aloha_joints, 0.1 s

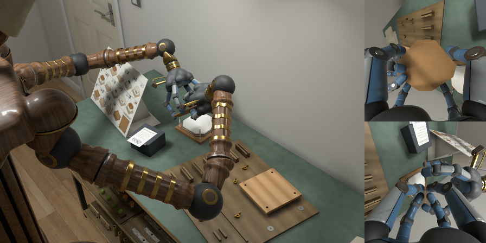R joints 54 65 -70 107 94 -77 12, 699 -124 246, 13 69 -71, 79 36 50, 16, tips 0 -18 179, 18 0 179, 0 18 178, -17 -1 178. L joints 30 70 -74 87 103 -74 -6, 711 -76 205, -16 -70 -70, -59 63 -50, 137, tips 0 80 179, 78 1 179, -1 -77 179, -78 1 179. Torso joints 292. Base. Camera -179 -1156 1193, 49 63 -60, 76 -64 -5
[0.517, 1.214, -1.293, 1.515, 1.798, -1.294, -0.105, 0.70, 0.000, 0.080, 0.179, 0.078, 0.001, 0.179, -0.001, -0.077, 0.179, -0.078, 0.001, 0.179, 0.947, 1.130, -1.224, 1.859, 1.648, -1.342, 0.201, 0.08, 0.000, -0.018, 0.179, 0.018, 0.000, 0.179, 0.000, 0.018, 0.178, -0.017, -0.001, 0.178, 0.292, 0.000, 0.000, 0.000]

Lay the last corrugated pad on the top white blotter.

[0.517, 1.214, -1.293, 1.515, 1.798, -1.294, -0.105, 0.63, 0.000, 0.080, 0.179, 0.072, 0.000, 0.179, 0.000, -0.072, 0.179, -0.071, 0.000, 0.179, 0.947, 1.130, -1.224, 1.860, 1.648, -1.342, 0.201, 0.14, 0.000, -0.023, 0.179, 0.023, 0.000, 0.179, 0.000, 0.023, 0.179, -0.023, 0.000, 0.179, 0.292, 0.000, 0.000, 0.000]
